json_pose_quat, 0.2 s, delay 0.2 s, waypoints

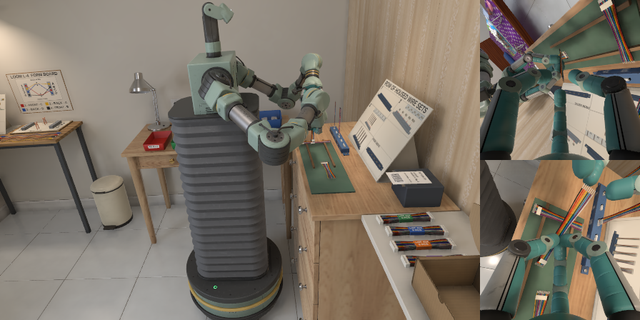R 425 -111 1070, 8 70 -71, 99 -12 0, 1, tips 0 -9 147, 7 4 147, -7 4 147. L 428 -40 1125, -8 -70 -71, 8 70 -71, 26, tips 0 21 147, 18 -10 147, -18 -10 147. Base. Camera 228 -1411 1588, -9 89 -45, 99 5 -9
{"right": {"position": [0.425, -0.111, 1.070], "rotation": [0.253, -0.691, -0.614, -0.286], "gripper": 0.001, "thumb": [0.000, -0.009, 0.147], "index": [0.007, 0.004, 0.147], "middle": [-0.007, 0.004, 0.147]}, "left": {"position": [0.428, -0.040, 1.125], "rotation": [0.024, -0.052, -0.923, 0.381], "gripper": 0.026, "thumb": [0.000, 0.021, 0.147], "index": [0.018, -0.010, 0.147], "middle": [-0.018, -0.010, 0.147]}, "base": [0.000, 0.000, 0.000]}

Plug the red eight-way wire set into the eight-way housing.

{"right": {"position": [0.425, -0.112, 1.070], "rotation": [0.251, -0.691, -0.614, -0.285], "gripper": 0.000, "thumb": [0.000, -0.006, 0.145], "index": [0.004, 0.002, 0.145], "middle": [-0.003, 0.001, 0.145]}, "left": {"position": [0.426, -0.061, 1.104], "rotation": [0.022, -0.055, -0.924, 0.379], "gripper": 0.027, "thumb": [0.000, 0.022, 0.147], "index": [0.018, -0.010, 0.146]}}
